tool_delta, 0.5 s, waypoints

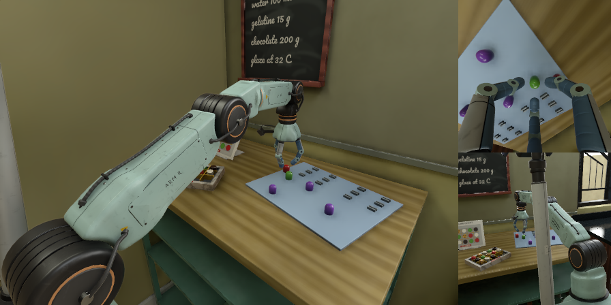R 194 371 792, 1 100 2, 61 -2 79, 39, tips 0 -28 147, 24 14 147, -24 14 147. Base. Camera 454, -1 39 92, 100 3 0

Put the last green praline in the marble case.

R487512526499499500501t500500500i500500500m500500500 B500500500
